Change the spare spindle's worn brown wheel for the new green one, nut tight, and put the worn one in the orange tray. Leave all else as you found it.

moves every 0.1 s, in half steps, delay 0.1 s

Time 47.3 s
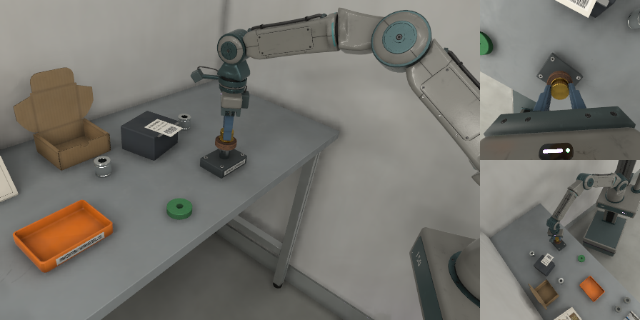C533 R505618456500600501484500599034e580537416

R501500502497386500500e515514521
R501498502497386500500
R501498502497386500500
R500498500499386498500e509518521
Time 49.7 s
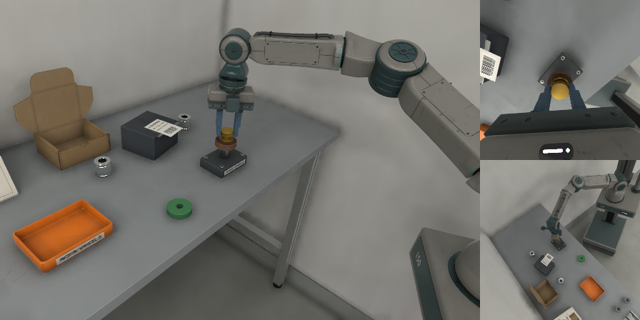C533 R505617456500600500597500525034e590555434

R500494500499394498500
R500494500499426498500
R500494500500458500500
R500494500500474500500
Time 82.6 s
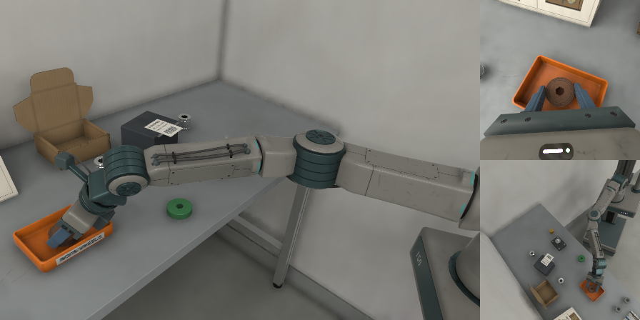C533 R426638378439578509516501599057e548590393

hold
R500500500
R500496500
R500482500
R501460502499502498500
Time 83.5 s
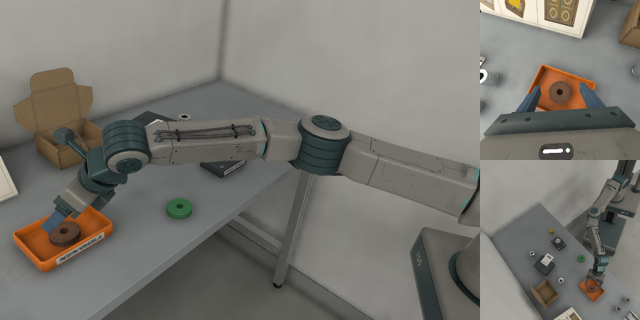C533 R428625378440579512521501598078e548583394

R604486557499532498500e559478597
R608498556499530498500e561488590
R607500555499530498500e564488582
R607500557499530498500e560484570
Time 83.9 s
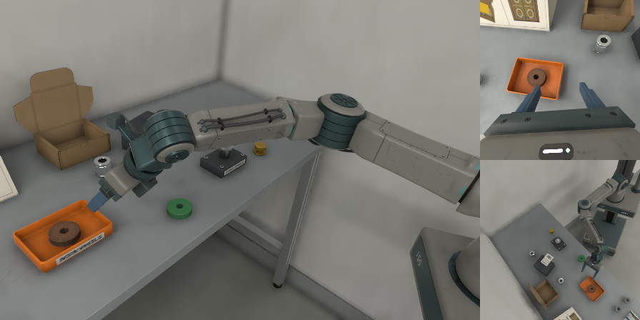C533 R450621390444579525543502590078e559579413

R608502556500530497500e563484564
R607506555499530496500e560494557
R603514553499530496500e556498550
R585526544499528498500e549504540
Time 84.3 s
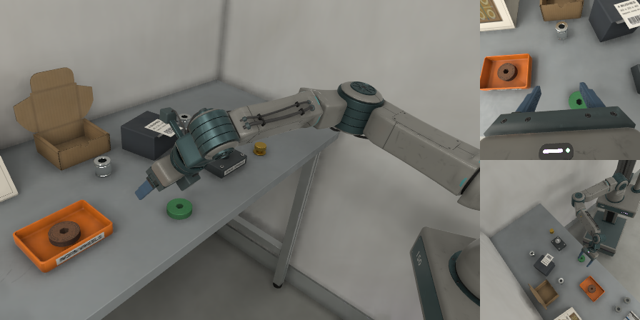C533 R471621401451580536561502579078e572576427

R549536525499518498500e526516522
R518536509500510497500
R500524500
hold
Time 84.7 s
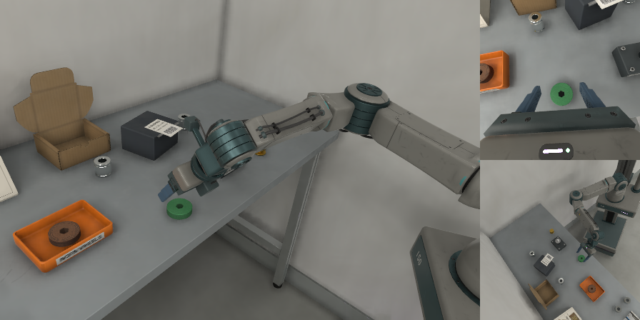C533 R480627406456580541569502572078e578579432

R502500499
hold
hold
R500508500
R500520500
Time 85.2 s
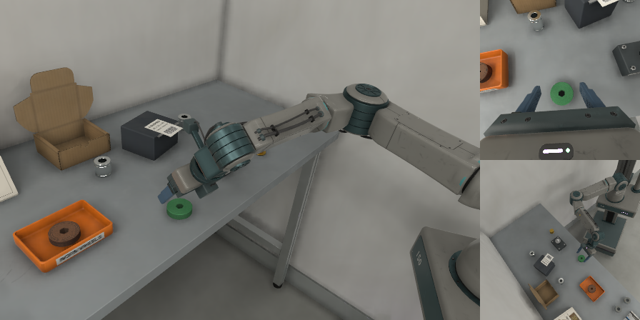C533 R480628405457580541570501571078e578579432

R501538502500498500500
R501550502e504532505
R501544502
R502532499
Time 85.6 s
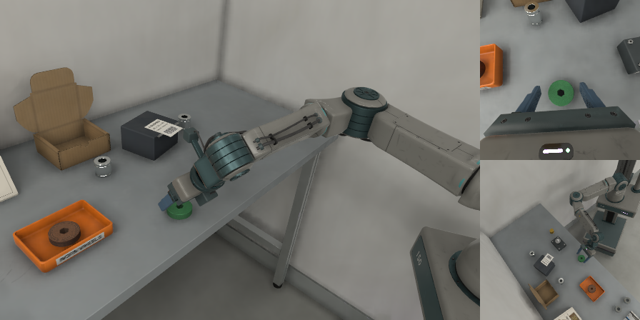C533 R480634406456580541569501572078e578582432

R502514499
hold
hold
R500500500500498500460
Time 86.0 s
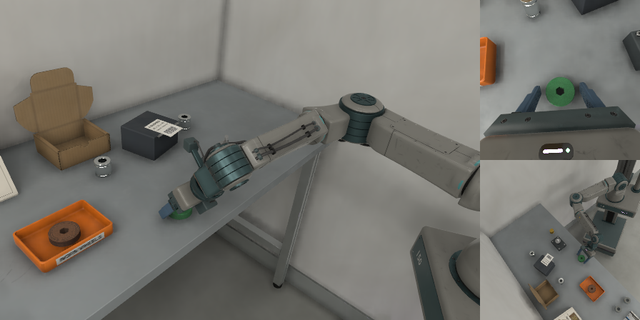C533 R480639406456580541569501572078e578584432

R500500500500498500460
R500500500500500500460
R500500500500500500490
R500500500500500500490
R500500500500500500490
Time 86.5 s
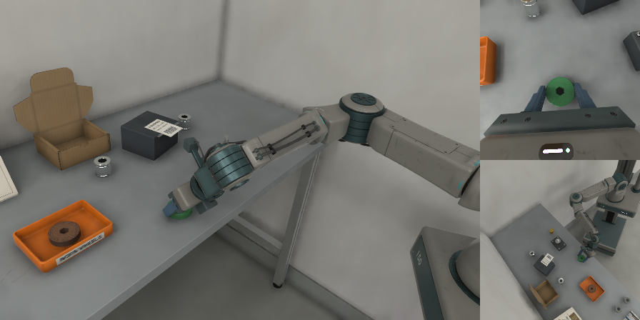C533 R480639406456580540569501573057e578584432

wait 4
R500484500
R498466501e504484502
R498434501e503468500
R501412504500498500500e507458502
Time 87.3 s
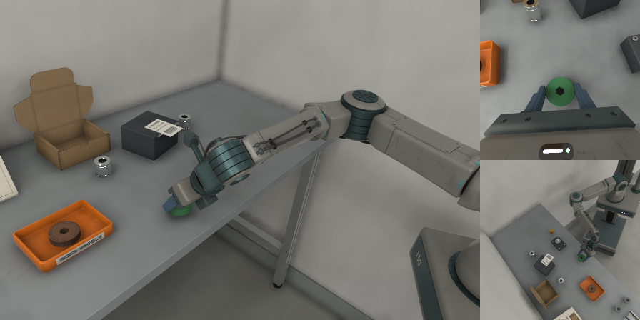C533 R480635406456580540569501573057e578583432

R507398518498496501500e522444511
R518410537e536452519
R529430564500496500500e554470531
R539456582e567484538
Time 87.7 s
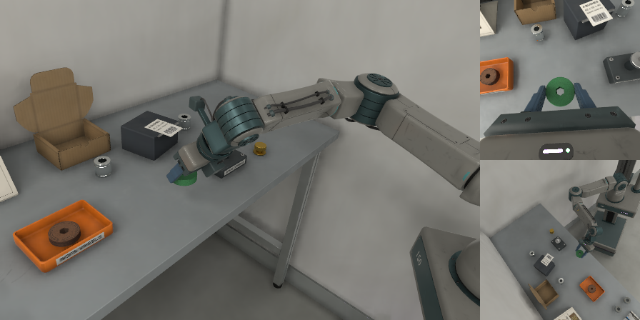C533 R482616411455580539567502574057e582573434

R545478595500496500500e574492540
R546486600500496500500e579500539
R546490600500496500500e579508536
R546492600e577506530
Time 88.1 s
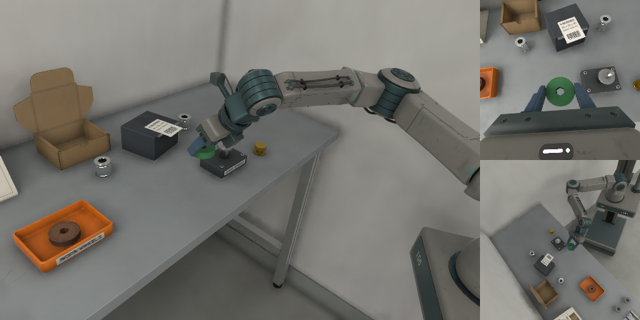C533 R491611430454580538565501576057e597571442

R547490598500498500500e573506526
R546490597500496500500e569504521
R540496586e561510517
R533506571500498500500e546510512
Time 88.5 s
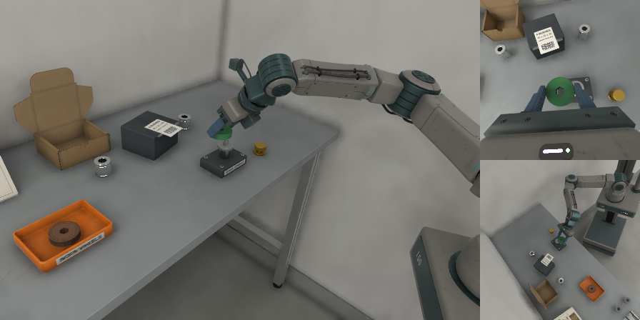C533 R501609450453580537563502578057e612573447

R519518542e526514507
R508526516e514516504
R501520502
hold
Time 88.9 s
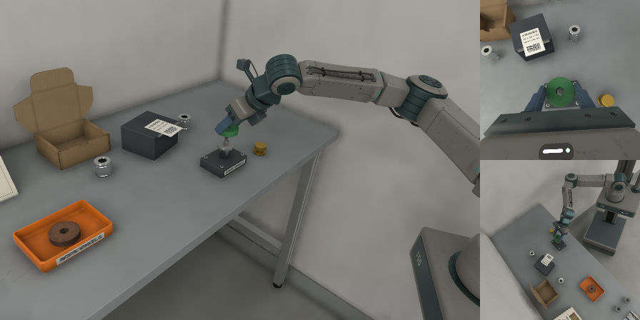C533 R504613457453580536563502578057e618576449

hold
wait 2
R500504497
R500508497
R500510497
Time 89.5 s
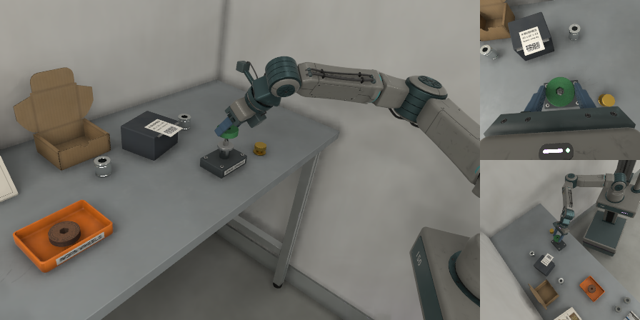C533 R504614457453580536563502578057e618576449

R500510500
R500510500500498500500
R500510500
R500510500
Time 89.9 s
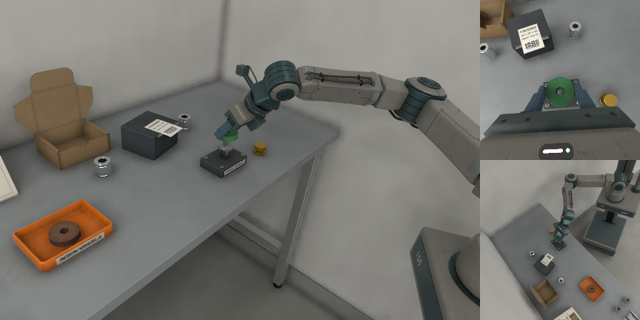C533 R504616457453580536562501578057e618577449

R500510500
R500510500
R502510499
R502510499e504512502
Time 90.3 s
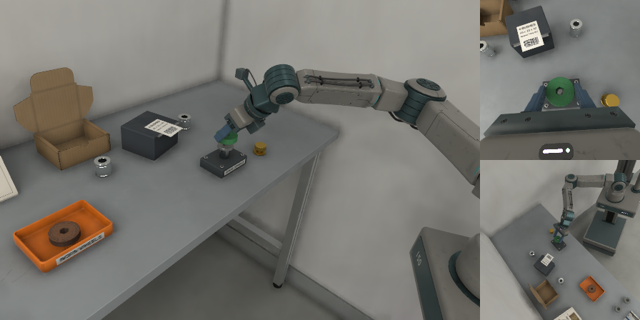C533 R504618457453580536562502578057e618578449

R500510500e501516502
R500510500e500508500
R500512500e497506500
R502510499
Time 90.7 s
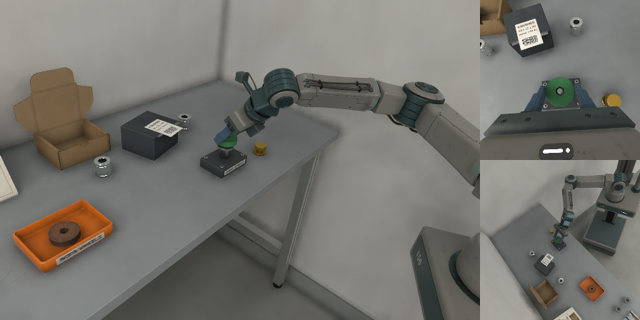C533 R504620457452580536562502578057e619580450

R502508499
R502512499
R502512499
R502512499
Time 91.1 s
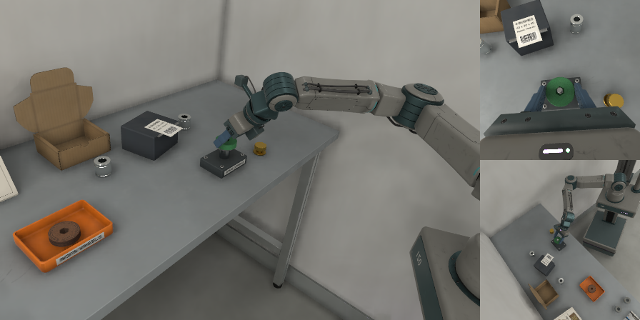C533 R504622457452580536562501578057e619581450

R500500500
hold
hold
hold
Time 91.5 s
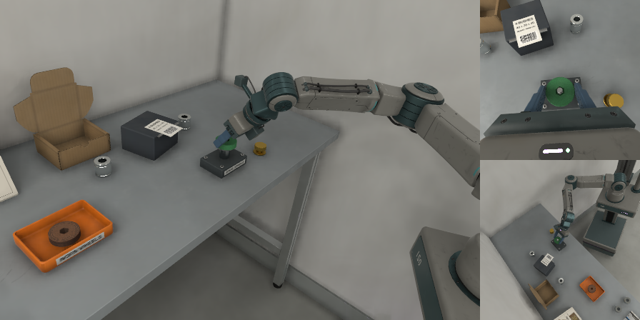C533 R504622457453580536562501578057e618580450

hold
hold
R502500499500500500511
hold
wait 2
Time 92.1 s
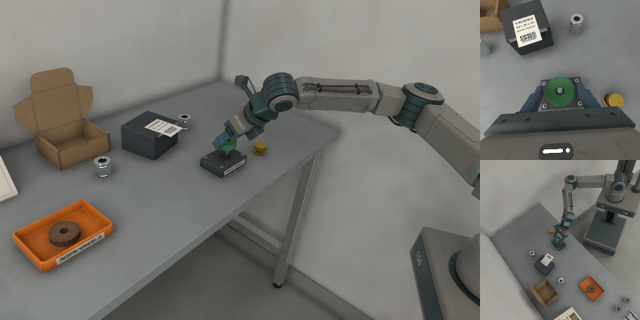C533 R504622457453580536562501578068e619580450

R500494500
R500478500
R507460505496502495500e499480498
R522444518491502489500
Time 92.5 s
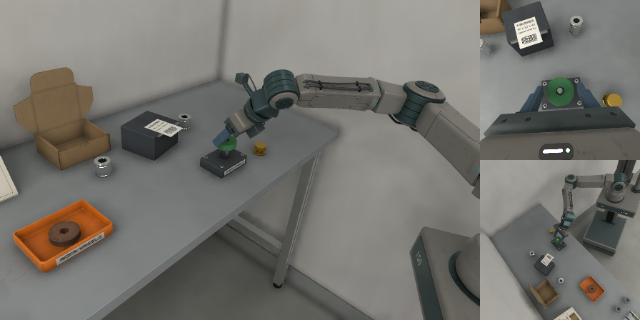C533 R504619457453580536562501578068e619579450

R545448536486502483500
R573472557481502477500e530474501
R588498570477502472500e531490503
R593512576476502471500e524498504
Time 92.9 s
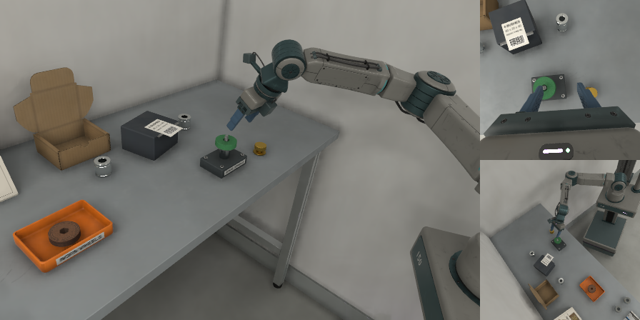C533 R515612466465589528564501577068e622573449

R585526565476502471500e513504503
R562556544479504471500e496520501
R539578525483504476500
R518570509489502483500
